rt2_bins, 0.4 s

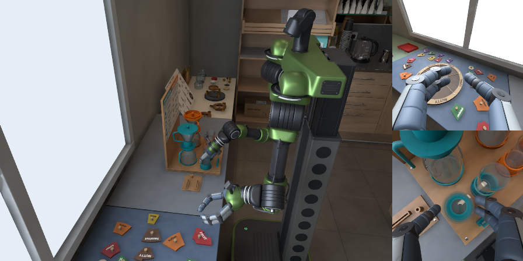R 415 -71 80, 40 -29 -87, -58 -81 1, 63, tips 0 -41 145, 12 39 147, -12 39 146. L 356 551 316, 85 40 -34, 43 -90 0, 24, tips 0 21 145, 12 -20 146, -12 -21 147. Base. Camera 277 1261 1075, 12 -85 -52, -99 -14 -1

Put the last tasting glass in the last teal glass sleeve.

0 119 133 156 133 135 125 124 128 126 128 128 129 128 128 129 128 128 128 128 128 128 128 206 128 128 128 128 128 128 128 128 128 128 128 128
